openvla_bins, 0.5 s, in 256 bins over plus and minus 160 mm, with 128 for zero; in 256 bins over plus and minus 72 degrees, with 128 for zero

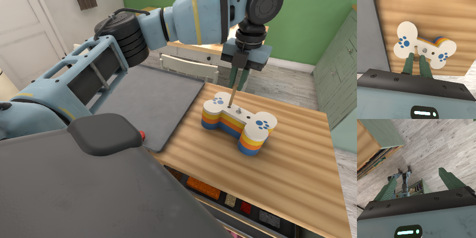R 456 265 74, 0 69 72, 70 51 -50, 110. L 175 -104 499, 1 69 72, 81 42 -41, 17. Base. Head 46 46. Camera 468, 0 -70 -72

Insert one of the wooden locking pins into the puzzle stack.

128 128 128 128 128 128 255 128 137 137 128 128 128 25 128 128 128 128 128
